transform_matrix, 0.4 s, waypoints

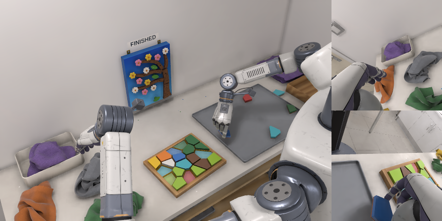R 457 -285 65, 0 -2 -100, -32 95 -2, 25, tips 15 19 124, 15 74 126, 6 44 64, -10 41 58, -22 41 52. L 564 284 358, 0 0 -100, -100 0 0, 96, tips 15 12 123, 21 -106 124, 4 -106 125, -12 -107 122, -28 -104 102. Base. Camera 13 650 1028, 49 -59 -63, -79 -61 -5
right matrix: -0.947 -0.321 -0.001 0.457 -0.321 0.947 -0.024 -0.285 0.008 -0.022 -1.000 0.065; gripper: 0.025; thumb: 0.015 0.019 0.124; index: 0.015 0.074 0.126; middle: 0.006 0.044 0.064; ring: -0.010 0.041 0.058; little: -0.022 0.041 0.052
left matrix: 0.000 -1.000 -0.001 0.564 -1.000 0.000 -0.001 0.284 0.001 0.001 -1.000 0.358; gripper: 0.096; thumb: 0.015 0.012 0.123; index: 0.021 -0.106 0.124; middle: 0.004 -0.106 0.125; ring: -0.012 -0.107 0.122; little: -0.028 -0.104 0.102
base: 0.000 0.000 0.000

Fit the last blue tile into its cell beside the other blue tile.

right matrix: -1.000 -0.001 -0.003 0.477 -0.001 0.999 -0.044 -0.259 0.003 -0.044 -0.999 0.068; gripper: 0.010; thumb: 0.016 0.031 0.122; index: 0.016 0.062 0.124; middle: 0.006 0.045 0.063; ring: -0.010 0.042 0.056; little: -0.021 0.041 0.052
